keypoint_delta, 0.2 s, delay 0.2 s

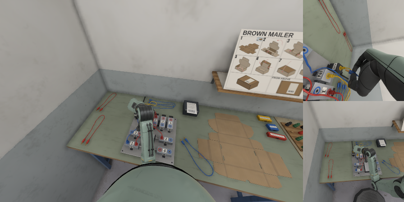R -85 592 497, 26 78 56, -86 -9 51, 0, tips 22 41 128, 25 66 131, 8 54 76, -13 52 68. Base. Head 7 46. Camera 755, 0 72 70, 100 0 0

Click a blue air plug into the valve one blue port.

R564541457485469542481472532t502508496i501493496m500500500r500499501 B500500500
